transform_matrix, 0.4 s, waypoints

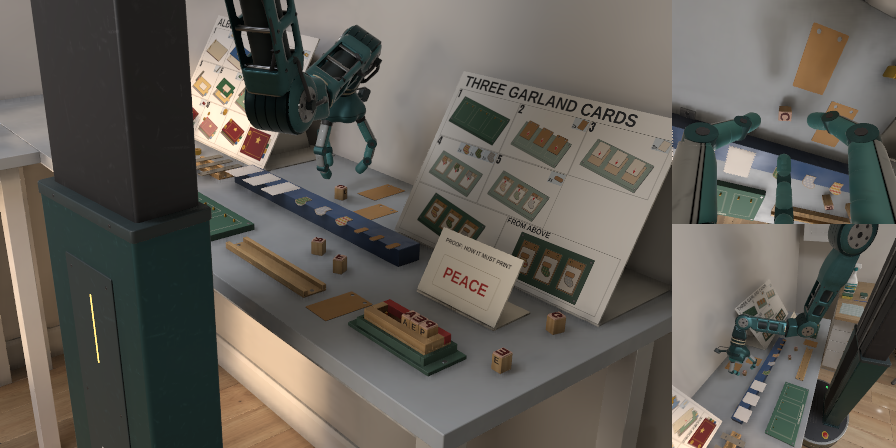R 438 184 919, 0 0 -100, -28 -96 0, 63, tips 0 -40 152, 34 20 152, -34 20 152. Base. Camera -588 -870 1406, 64 66 -38, 72 -69 0
matrix: 0.960 -0.281 -0.003 0.438 -0.281 -0.960 -0.003 0.184 -0.002 0.003 -1.000 0.919; gripper: 0.063; thumb: 0.000 -0.040 0.152; index: 0.034 0.020 0.152; middle: -0.034 0.020 0.152
base: 0.000 0.000 0.000

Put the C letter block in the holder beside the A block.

matrix: 0.940 -0.342 0.000 0.438 -0.342 -0.940 0.004 0.183 -0.001 -0.004 -1.000 0.888; gripper: 0.029; thumb: 0.000 -0.021 0.152; index: 0.018 0.010 0.152; middle: -0.018 0.010 0.152
